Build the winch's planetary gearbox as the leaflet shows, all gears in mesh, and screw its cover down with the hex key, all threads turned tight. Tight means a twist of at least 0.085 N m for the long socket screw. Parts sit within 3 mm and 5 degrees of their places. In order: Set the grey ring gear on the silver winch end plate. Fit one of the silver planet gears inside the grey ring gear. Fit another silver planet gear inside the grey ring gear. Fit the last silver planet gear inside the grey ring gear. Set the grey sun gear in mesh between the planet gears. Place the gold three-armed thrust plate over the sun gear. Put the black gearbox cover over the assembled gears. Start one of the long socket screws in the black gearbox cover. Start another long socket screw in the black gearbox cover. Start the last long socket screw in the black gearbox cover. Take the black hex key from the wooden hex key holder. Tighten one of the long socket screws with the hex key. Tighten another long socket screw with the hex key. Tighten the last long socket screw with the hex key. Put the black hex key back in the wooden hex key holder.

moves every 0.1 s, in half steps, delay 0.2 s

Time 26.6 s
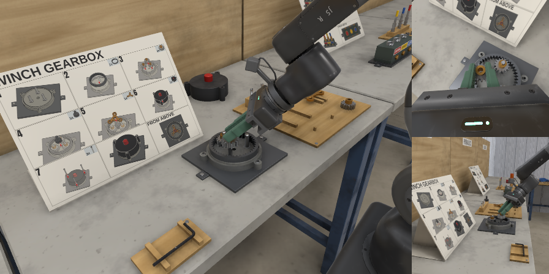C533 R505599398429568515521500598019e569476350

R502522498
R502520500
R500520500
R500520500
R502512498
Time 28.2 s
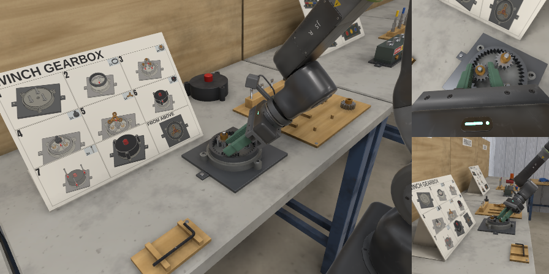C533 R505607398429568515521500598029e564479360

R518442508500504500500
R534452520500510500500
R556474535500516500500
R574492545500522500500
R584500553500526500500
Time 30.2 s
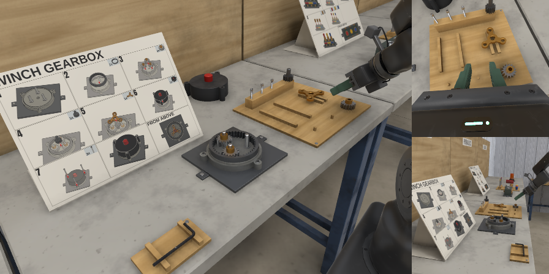C533 R591597449463568564587500550035e592479363

R546532528502514500500
R522540512502508500500
R506526502
R500508500
hold
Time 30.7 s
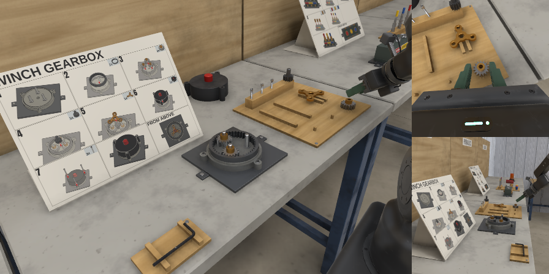C533 R602605455471568568592500540035e598484372

hold
R500500498
hold
R494504506
R486516518
R486526522
R492528514
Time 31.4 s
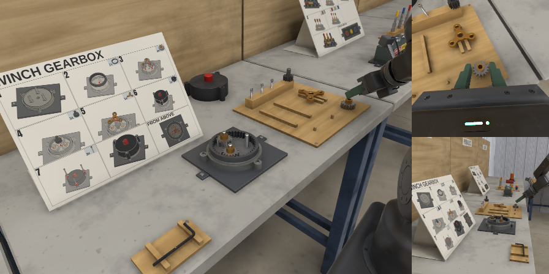C533 R601607457471568568592500540035e598485375

R498522502
R500510498
hold
hold
R498498498500500500465
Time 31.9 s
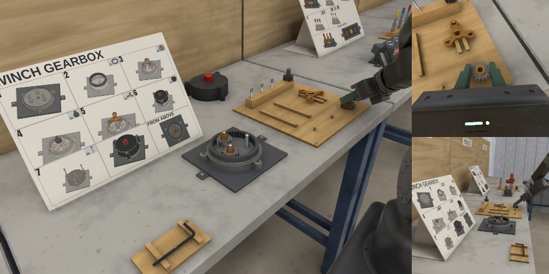C533 R600612459471568568592500540035e600487380

hold
hold
hold
hold
hold
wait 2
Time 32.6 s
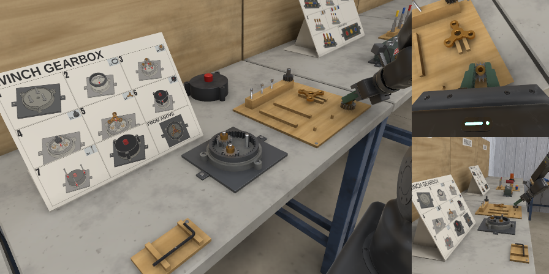C533 R600612459471568568592500540019e600487380

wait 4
R498498498
hold
hold
hold
R498470498
R498442496
R492428492500498498500
R484430490500496500500
R462452478500492500500
R440476463500486500500
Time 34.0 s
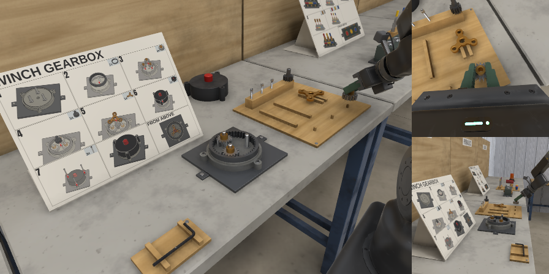C533 R599599458470568567591500541019e594481368

R420490451500480500500
R407494443500476500500
R403496439500474500500
R403496439500474500500
R403496439500474502500
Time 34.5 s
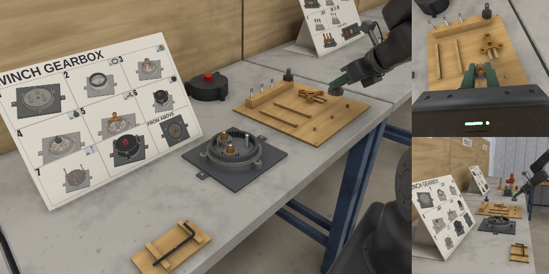C533 R579594447460568561583499555019e586477357

R403496439500474502500
R403496439500474500500
R403496439500474500500
R405496437500476502500
R405496439500476502500
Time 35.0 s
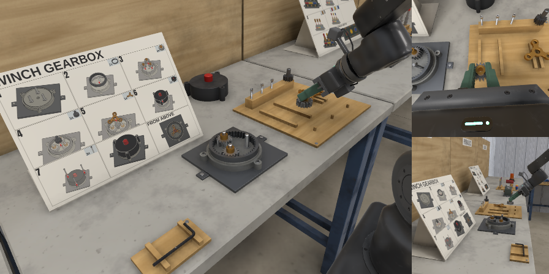C533 R550594429445568549566499575019e581475348

R403496439500474500500
R405496439498474500500
R413496443498476502500
R426500451500480502500
R450514466500486500500
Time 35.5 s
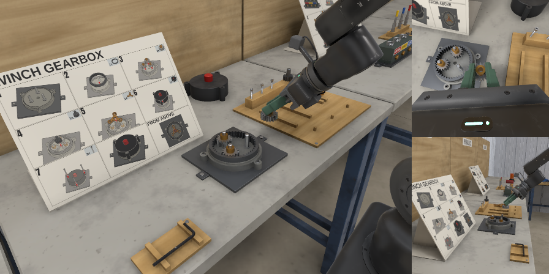C533 R526593414436568536549500587019e577475342

R472526482500492500500
R488518494
R496504498
hold
hold
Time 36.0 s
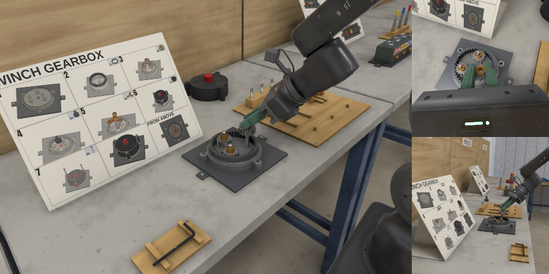C533 R516597408433568530541500591019e574475346

hold
hold
R502500500
hold
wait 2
R500504500500498502500
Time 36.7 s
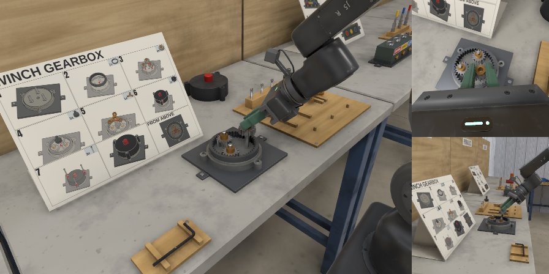C533 R517597408433568530541500591019e574475346

R500508502
R502510502
R502512498
R500520498
R500526500
R500524500
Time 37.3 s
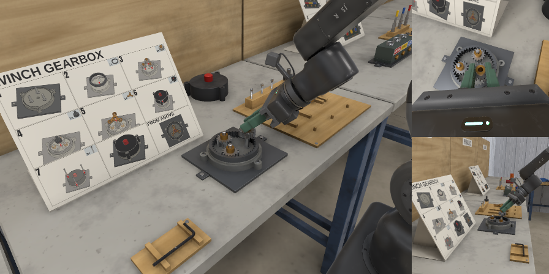C533 R517601408432567530540500592019e572476352

R502520498
R502520500
R500518500
R500512500
hold
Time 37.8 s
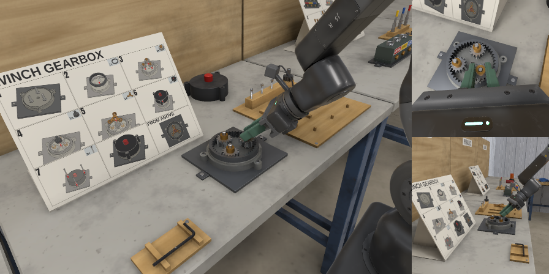C533 R517606408432568529540500592019e570479360

hold
R502500498500502500510
hold
hold
R500500500
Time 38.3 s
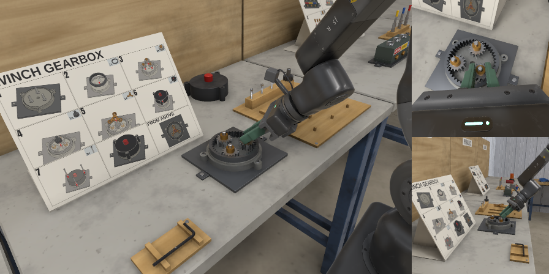C533 R517607408432567530541500591023e569479361

hold
hold
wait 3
R500500496
hold
hold
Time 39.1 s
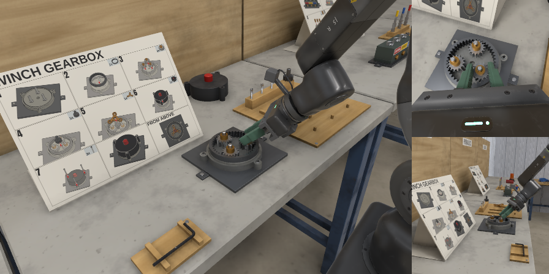C533 R517607408433567530541500591029e569479361

hold
R500470498
R500440500
R506428506
R512434520500502500500
R524456546500506500500
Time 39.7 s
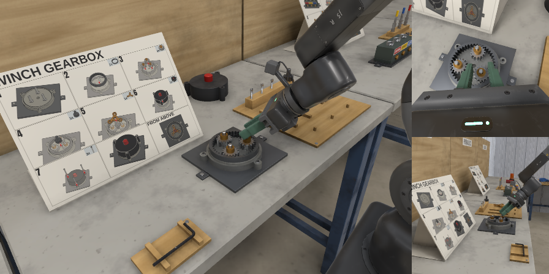C533 R517597409432567530541500591029e574475348

R537482568502510500500
R545498588502512500500
R549502596500514500500
R553502600500514500500
R555502598502514500500
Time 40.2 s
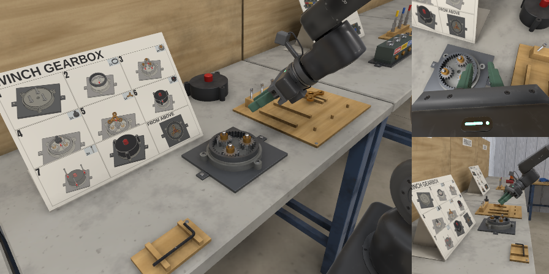C533 R528592428435567536549500587029e576476352

R555502598502516500500
R553502598502514502500
R553500598502514502500
R553500598502516500500
R553500598502514500500
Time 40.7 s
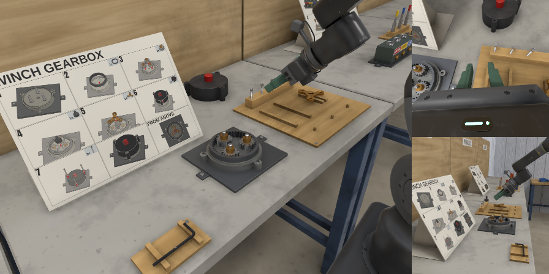C533 R543592456440566545560501580029e578481369

R553502598502514500500
R553502598502516500500
R551500596502516500500
R549500590502514500500
R545502580502512500500
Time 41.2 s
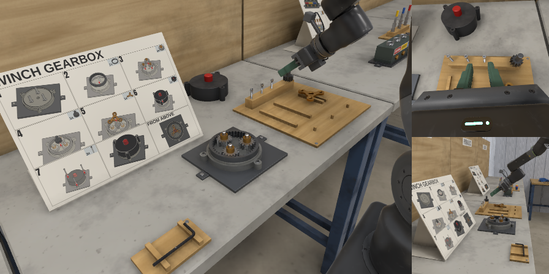C533 R557593480445566552569500572029e582488385

R533508558502508500500
R518516532502506500500
R506512512
hold
hold
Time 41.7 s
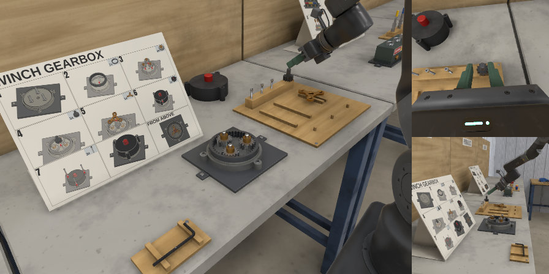C533 R566596497450565557575500566029e584494394

hold
hold
hold
R500496496
hold
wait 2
